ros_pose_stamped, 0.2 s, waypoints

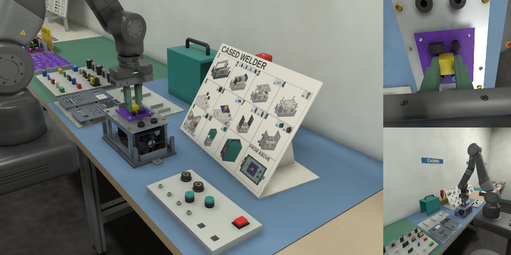R 366 -44 926, 0 0 -100, -100 -1 0, 19. Base. Camera -54 -946 1339, 51 74 -44, 82 -57 0
pose: {position: {x: 0.3660, y: -0.0437, z: 0.9257}, orientation: {x: 0.709, y: -0.705, z: -0.001, w: 0.002}}
gripper: {position: 0.0186}
base: {forward: 0.0000, left: 0.0000, turn_left: 0.000}

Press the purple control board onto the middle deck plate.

pose: {position: {x: 0.3660, y: -0.0437, z: 0.9257}, orientation: {x: 0.707, y: -0.707, z: 0.000, w: -0.001}}
gripper: {position: 0.0316}
base: {forward: 0.0001, left: -0.0003, turn_left: 0.000}
